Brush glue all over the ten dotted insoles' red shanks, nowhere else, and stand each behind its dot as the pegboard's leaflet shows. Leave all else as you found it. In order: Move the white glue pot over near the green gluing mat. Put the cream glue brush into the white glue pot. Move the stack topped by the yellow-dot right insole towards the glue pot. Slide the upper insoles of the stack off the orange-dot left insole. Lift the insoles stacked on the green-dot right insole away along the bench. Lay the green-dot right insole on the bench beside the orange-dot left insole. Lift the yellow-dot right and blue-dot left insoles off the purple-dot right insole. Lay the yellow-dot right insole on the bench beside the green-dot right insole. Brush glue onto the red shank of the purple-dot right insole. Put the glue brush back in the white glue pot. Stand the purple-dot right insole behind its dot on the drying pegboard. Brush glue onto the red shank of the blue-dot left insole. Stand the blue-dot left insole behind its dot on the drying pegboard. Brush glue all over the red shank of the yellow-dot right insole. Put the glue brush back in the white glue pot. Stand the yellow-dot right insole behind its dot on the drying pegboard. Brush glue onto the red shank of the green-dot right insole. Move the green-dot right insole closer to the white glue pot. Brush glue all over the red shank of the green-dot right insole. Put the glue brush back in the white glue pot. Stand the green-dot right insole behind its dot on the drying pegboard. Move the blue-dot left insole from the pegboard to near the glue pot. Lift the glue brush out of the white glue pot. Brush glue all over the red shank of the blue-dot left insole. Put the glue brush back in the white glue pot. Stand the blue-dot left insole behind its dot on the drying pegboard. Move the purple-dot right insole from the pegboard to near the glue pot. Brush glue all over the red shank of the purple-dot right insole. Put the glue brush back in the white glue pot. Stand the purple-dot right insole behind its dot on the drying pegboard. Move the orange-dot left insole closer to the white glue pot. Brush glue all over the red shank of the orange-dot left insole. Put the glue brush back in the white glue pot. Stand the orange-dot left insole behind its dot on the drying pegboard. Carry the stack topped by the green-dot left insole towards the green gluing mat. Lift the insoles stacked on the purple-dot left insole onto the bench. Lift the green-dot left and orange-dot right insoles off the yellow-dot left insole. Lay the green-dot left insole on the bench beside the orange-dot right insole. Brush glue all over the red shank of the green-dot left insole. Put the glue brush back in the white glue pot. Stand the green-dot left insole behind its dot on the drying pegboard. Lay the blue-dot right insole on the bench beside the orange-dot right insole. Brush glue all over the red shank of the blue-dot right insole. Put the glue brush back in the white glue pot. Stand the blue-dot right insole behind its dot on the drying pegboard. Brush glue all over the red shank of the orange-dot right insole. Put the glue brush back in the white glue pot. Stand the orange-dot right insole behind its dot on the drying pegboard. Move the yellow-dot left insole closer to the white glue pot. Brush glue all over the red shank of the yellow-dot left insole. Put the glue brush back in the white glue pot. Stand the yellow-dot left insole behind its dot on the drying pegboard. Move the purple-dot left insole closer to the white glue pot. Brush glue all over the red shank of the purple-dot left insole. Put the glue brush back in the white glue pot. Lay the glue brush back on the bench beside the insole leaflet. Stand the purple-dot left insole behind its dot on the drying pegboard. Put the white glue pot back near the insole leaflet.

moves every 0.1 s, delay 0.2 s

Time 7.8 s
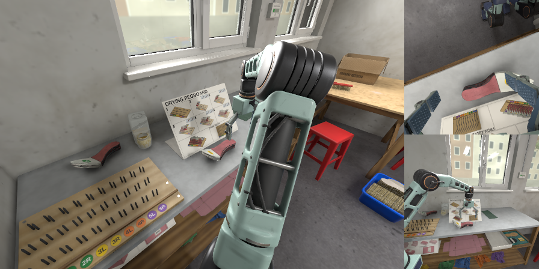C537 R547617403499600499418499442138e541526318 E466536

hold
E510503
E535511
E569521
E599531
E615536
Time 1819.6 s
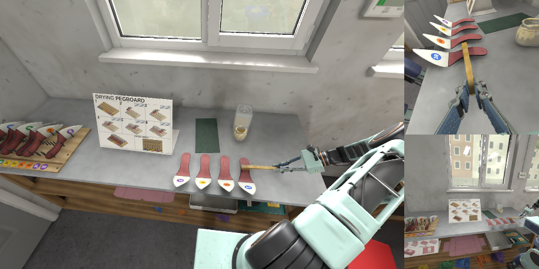C549 R595685353420559509505492600013e616575304 E506549

R515501499
R528501498500500499500
R534500497
R530499497
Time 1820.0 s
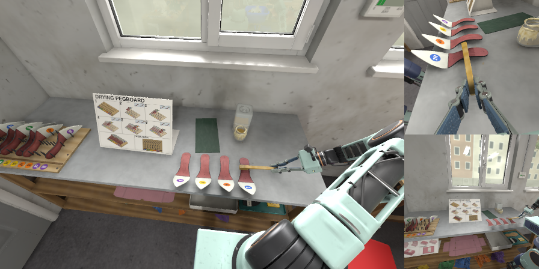C549 R596686353420560509505492600013e615574305 E506549

R506498499
R478498502
R464498504
R466500503
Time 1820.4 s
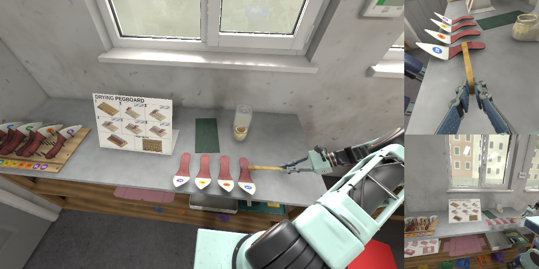C549 R602685352421560509506492600013e617579304 E506549

R481502501500500500500
R497502500
R515501499500500499500
R528500497
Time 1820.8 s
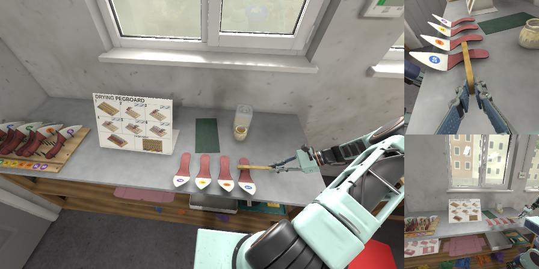C549 R591685353421561509506492600013e614572305 E506549

R534500497
R530500498
R505499500
R478497502
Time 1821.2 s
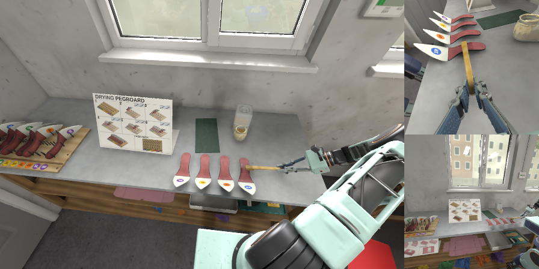C549 R603685353421561509505492600013e616576304 E506549

R464498503
R466500502
R480502502500500500500
R498502501500500499500
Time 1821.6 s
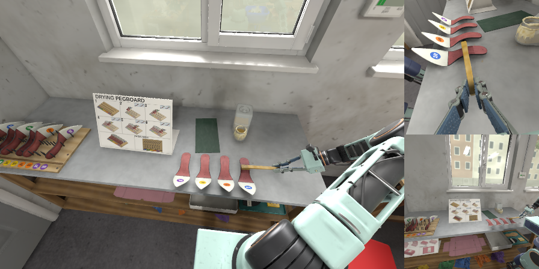C549 R597685353422562509506492600013e615573305 E506549

R516501499
R528500497
R534500497
R530500497
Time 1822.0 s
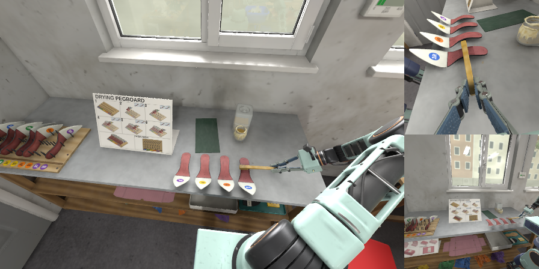C549 R596685353422562509505492600013e614572305 E506549

R506498499500500499500
R477497502
R464498504
R466500503
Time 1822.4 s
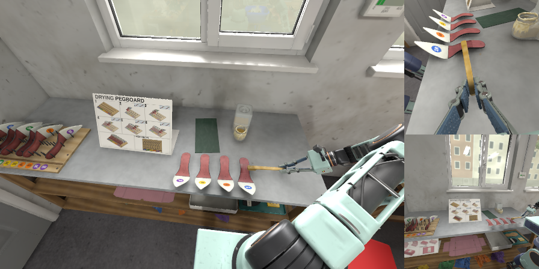C549 R604685352422562509506492600013e616576304 E506549

R481502501
R498502500
R516501499500500500500
R528500498
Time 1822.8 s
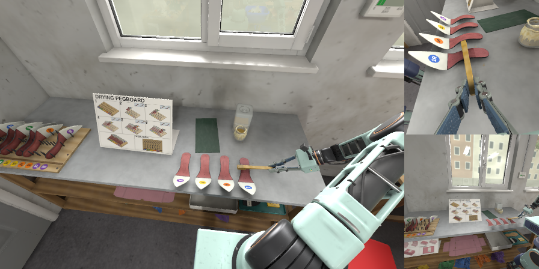C549 R591685353423563509505492600013e613569306 E506549

R534500497499501499500
R531500497
R505498499
R477497502
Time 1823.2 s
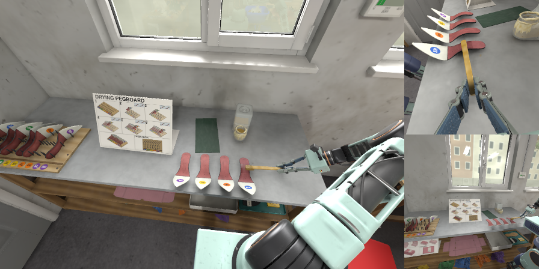C549 R603685352424564509506493600013e615574305 E506549

R464498504
R466500503
R481502501
R498502500501500500500
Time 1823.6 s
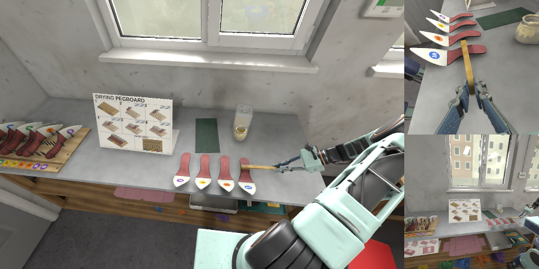C549 R594684353424564509506493600013e614570305 E506549

R516501499
R528500498500500499500
R533500497
R530500497499500499500
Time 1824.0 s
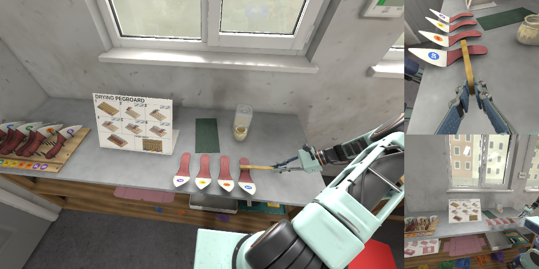C549 R596685353424565510506492599013e613570306 E506549

R509497504496500500500
R487494511493500500500
R485495510
hold
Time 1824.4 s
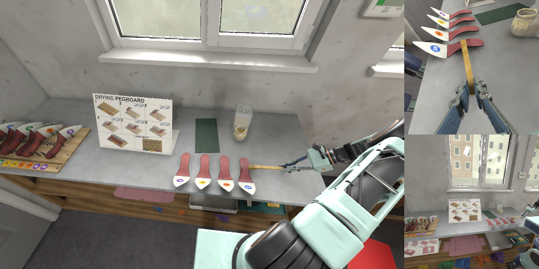C549 R603684354425565507506496600013e614574306 E506549

hold
R500500500500500501500
hold
hold
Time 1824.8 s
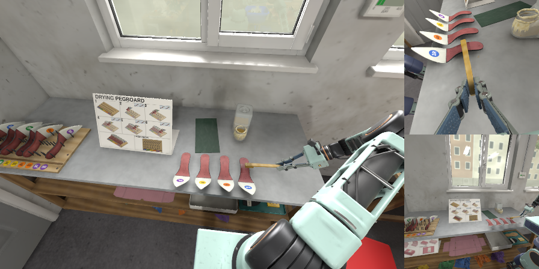C549 R601683355425566505506499600013e612573308 E506549

R491500508490500500500
R484501515481500499500
R486503514484499499500
R496504508492500499500
